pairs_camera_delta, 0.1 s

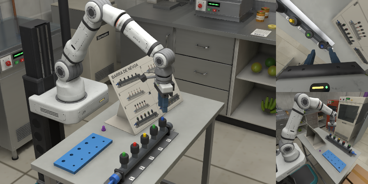R 107 63 1658, 0 89 46, -27 -44 86, 47. Camera 987, -1 -89 -46

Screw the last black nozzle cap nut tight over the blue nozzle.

position x=-1 y=-19 z=-9 rotation rx=+0.1 ry=-0.1 rz=+0.1
